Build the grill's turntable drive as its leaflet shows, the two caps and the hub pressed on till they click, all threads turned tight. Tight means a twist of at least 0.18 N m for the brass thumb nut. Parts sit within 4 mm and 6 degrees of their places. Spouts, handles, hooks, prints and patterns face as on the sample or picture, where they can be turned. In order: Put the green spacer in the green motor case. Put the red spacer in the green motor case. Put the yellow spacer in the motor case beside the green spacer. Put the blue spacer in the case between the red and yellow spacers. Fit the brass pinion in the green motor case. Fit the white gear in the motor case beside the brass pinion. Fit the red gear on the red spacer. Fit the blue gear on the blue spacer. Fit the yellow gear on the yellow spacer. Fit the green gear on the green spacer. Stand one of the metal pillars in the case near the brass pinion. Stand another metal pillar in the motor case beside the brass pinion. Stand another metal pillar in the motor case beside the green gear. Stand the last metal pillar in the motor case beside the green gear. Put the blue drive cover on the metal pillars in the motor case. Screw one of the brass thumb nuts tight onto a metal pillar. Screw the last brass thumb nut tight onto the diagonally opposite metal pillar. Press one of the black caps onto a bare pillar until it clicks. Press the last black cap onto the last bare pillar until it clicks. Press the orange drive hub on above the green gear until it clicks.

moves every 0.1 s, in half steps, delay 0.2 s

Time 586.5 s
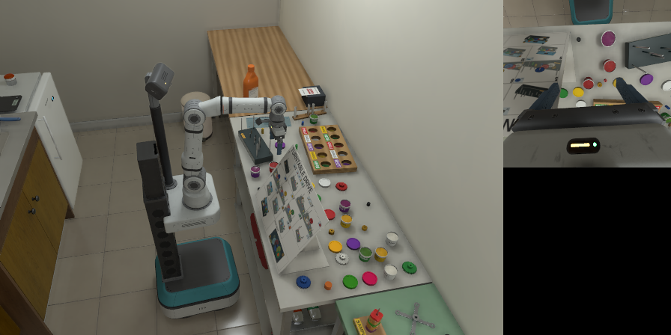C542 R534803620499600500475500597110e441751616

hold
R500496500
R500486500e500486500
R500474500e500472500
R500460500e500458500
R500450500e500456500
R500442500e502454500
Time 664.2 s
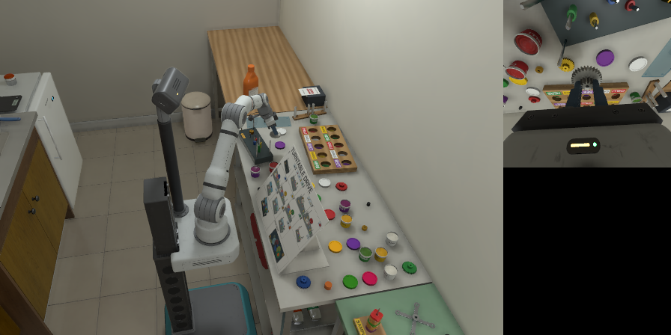C542 R536830685538592509476500597021e486741596

R390532576502454502500
R399532561502458500500
R424526543502468500500
R450518525500480500500
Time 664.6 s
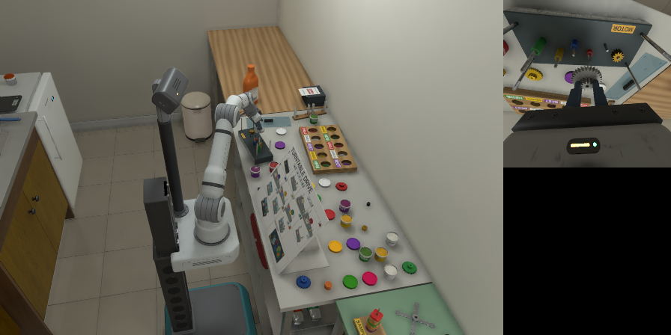C542 R514836701533592521446500584021e478746604

R477510510
R492502503500496500500
R498500500
hold
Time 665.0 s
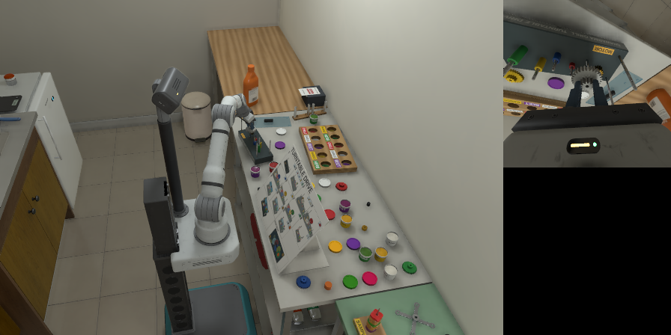C542 R505839706530592525436500577021e474748606

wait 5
R498510500
R496522500
R496530500
R498528500
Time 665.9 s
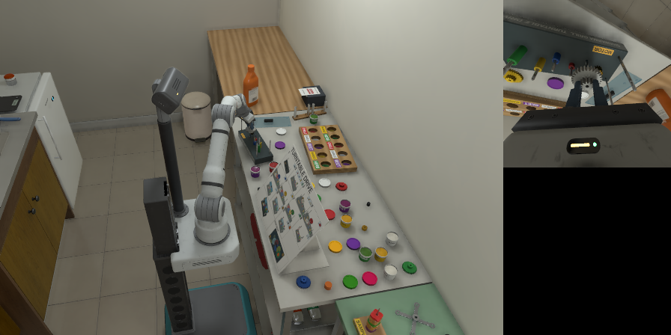C542 R505839706530592525435500576021e474749607

R498522500
R500516500
R500512500
R500512500
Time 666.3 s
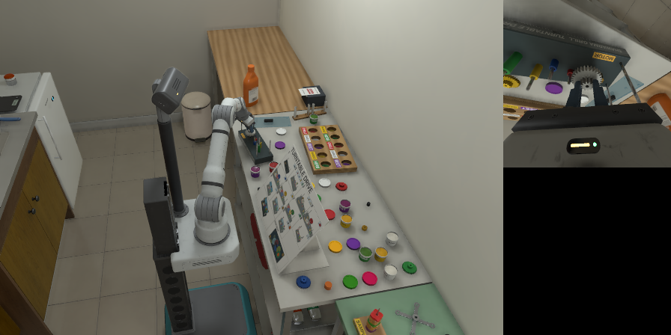C542 R504845706530592525435500576021e474751608

hold
hold
hold
R500508500
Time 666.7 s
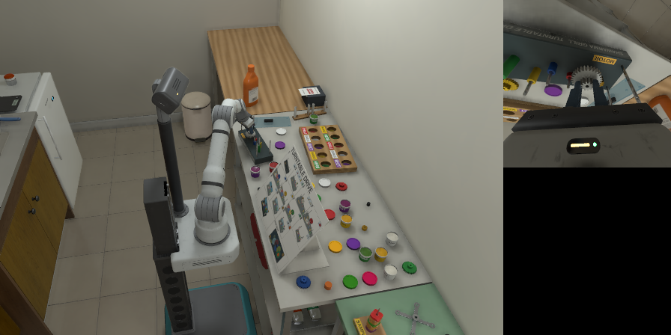C542 R504847706530592525436500576021e474752609

R500518500
R500524500
R500522500
R500518498
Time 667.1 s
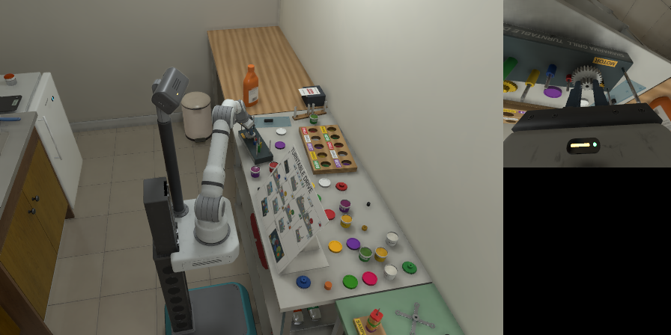C542 R504850706530592525435500576021e474752610

R500512500
R500506500
hold
hold
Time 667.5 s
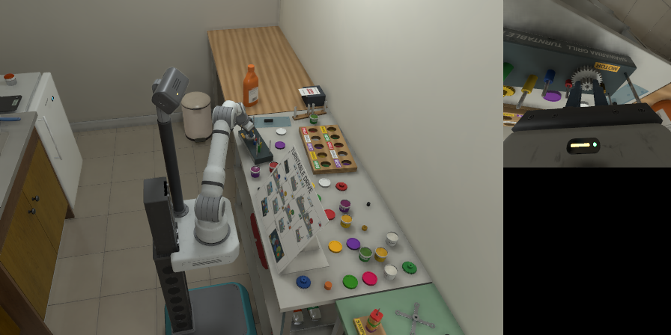C542 R504853706530592525435500576021e474754611

R500500500500500500510
R500500500500500500509
hold
hold
R500492500
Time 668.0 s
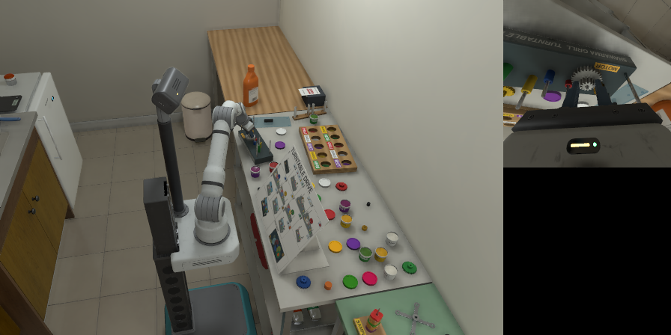C542 R504853706530592525435500576030e474754611

R500476498
R511452489
R534428473498502502503
R564422452498504502500
R588432432498504502500
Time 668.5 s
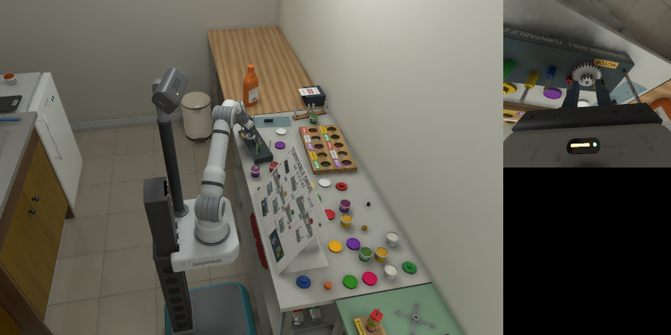C542 R505849706530592525435500576030e474752609

R603454416498504502500
R608468412496504504500
R610480410496506502500
R610488410496506502500
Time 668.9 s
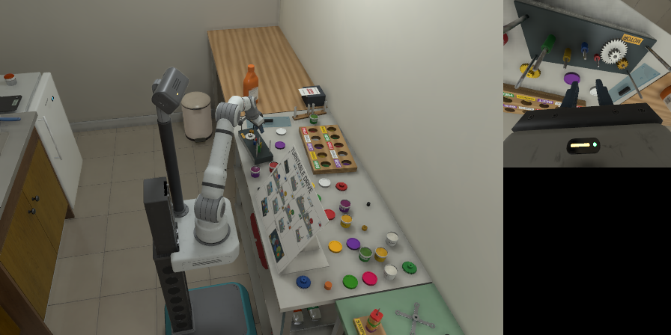C542 R520836694529593524437500578033e480741598

R610496408498506502500
R612502407498504502500
R612508409496504502500
R610510410496504502500
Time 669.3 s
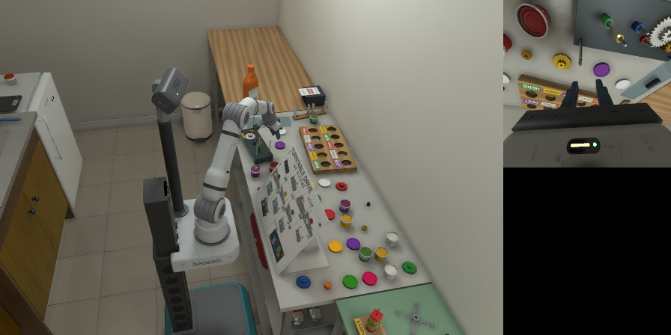C542 R542833675528594521440500580033e490735588

R610514412496506502500
R610516412498506502500
R612520411498506502500
R612522411498504502500
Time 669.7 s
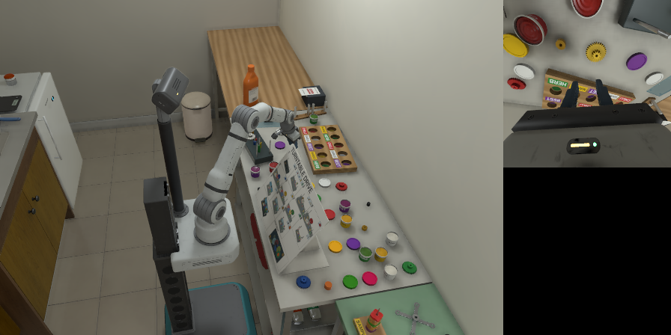C542 R564835657526595518442500582033e500734581

R613526413496504502500
R611528416496504502500
R613530419498506502500
R615532421498506502500
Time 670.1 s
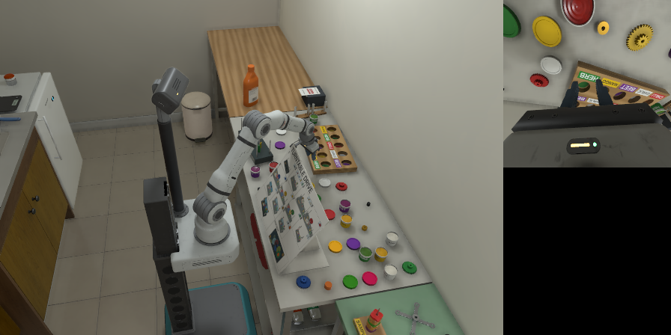C542 R587839640524596516445500584033e512738575

R614536425498506502500
R609538436498504502500
R588532452498504500500
R562524470498502500500
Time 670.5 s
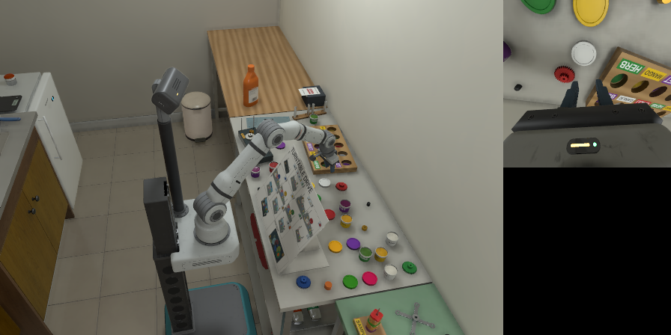C542 R610846624523596514448500586033e526747571

R533514487
R514506497
R506500499
hold
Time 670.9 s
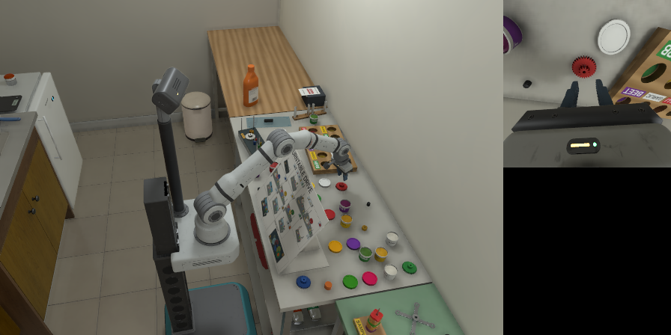C542 R623851617522597513449500586033e535756569

hold
hold
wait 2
R500512498
R500528496
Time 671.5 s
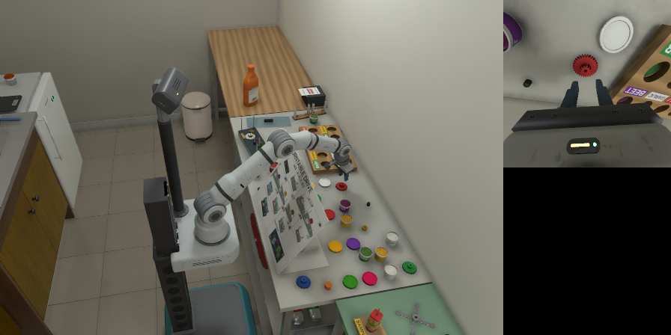C542 R624851617522597513450500586033e535757569

R499544494
R500550496
R500546496
R498538498
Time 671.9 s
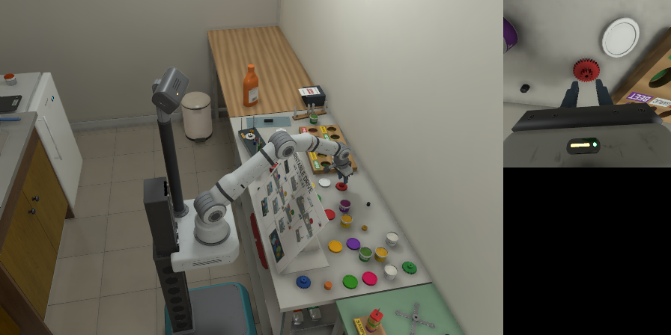C542 R624858616522597513450500586033e537759570

R500520500
hold
hold
R498498500500500500484
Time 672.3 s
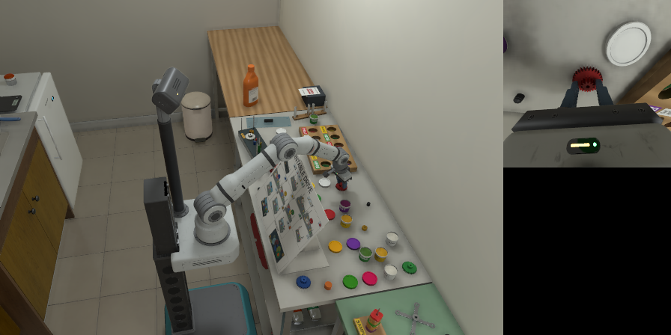C542 R624864616522597513450500586033e538762570

hold
hold
R500500500
hold
hold
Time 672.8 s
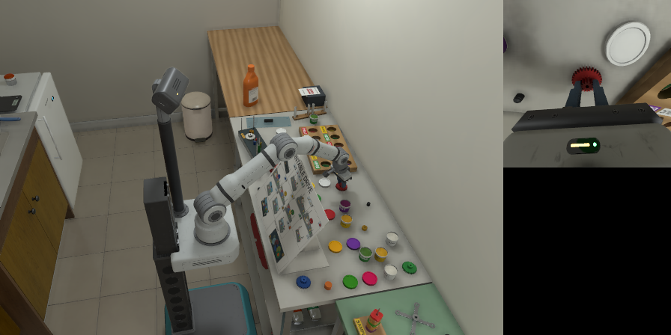C542 R624864616522597513450500586021e538762570

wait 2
R496484504
R493464511500502500500
R479436530
R462418546500502500500
R445414559500502500500
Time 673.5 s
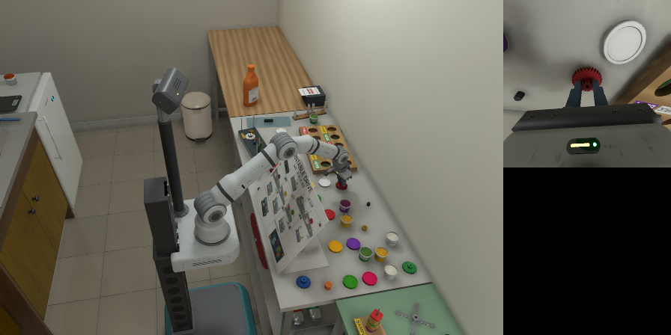C542 R623861617522597513450500587021e537760570

R434420564500504500500
R426430567
R420438568500504500500
R414446568
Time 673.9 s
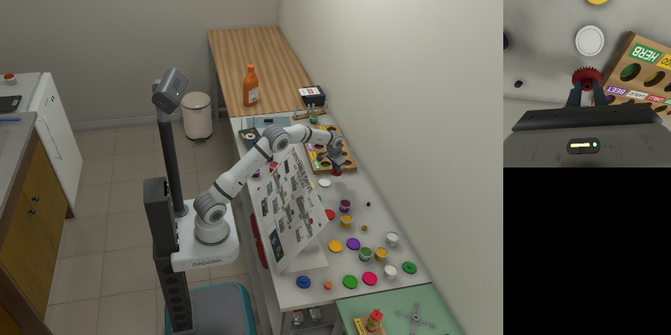C542 R614845627523597512452500588021e528751573

R410454570500504502500
R406460571
R404468569500502502500
R402472569500502500500
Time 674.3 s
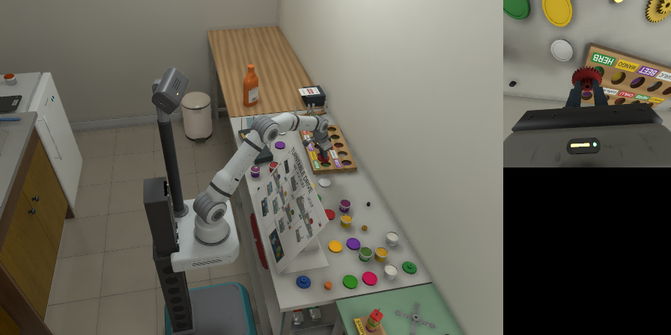C542 R597834641523597512454500589021e517744578

R400476569500504500500
R400480569
R400486569500504502500
R400490567
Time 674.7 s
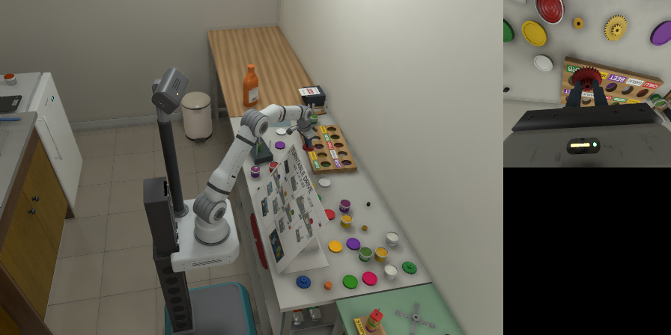C542 R578828655523597511456501590021e507739582

R398494570
R398496570502502500500
R398500568502504500500
R398506566
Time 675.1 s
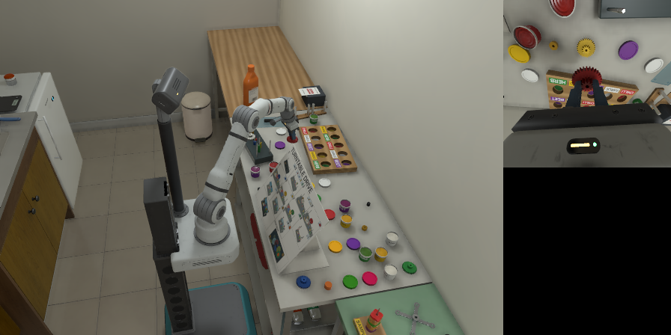C542 R558826669523597510457501590021e497738588

R398510568500502500500
R398516568500504500500
R400520567
R404528565500502502500
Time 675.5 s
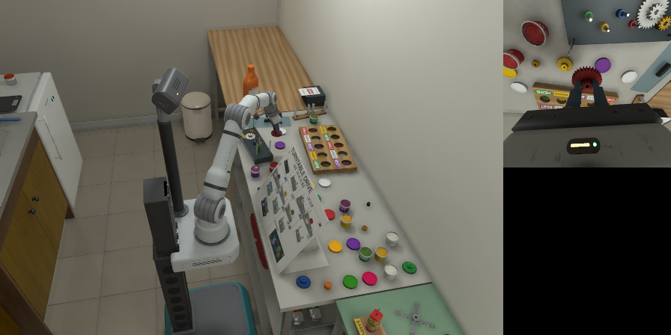C542 R537827683524597510459500591021e489741595

R411532560500502502500
R434530546
R459522530
R481512514
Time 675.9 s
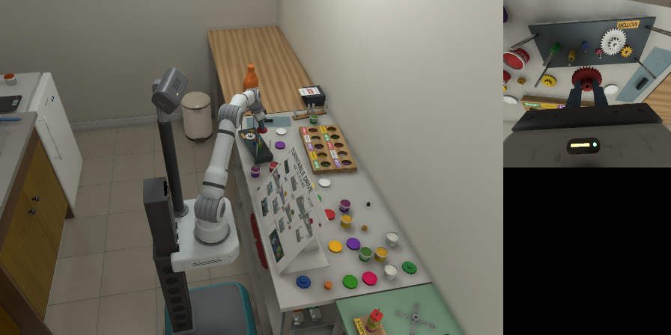C542 R518832696524597509461500592021e481747604

R493506507
hold
R500500500500502500500
hold
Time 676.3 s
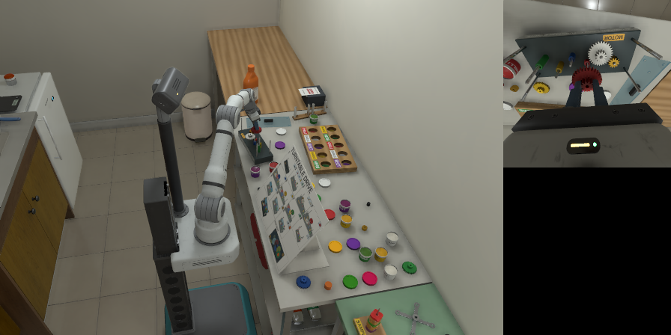C542 R512835700524597510462500592021e479751607

hold
hold
R500514500
R498528500
R498538500
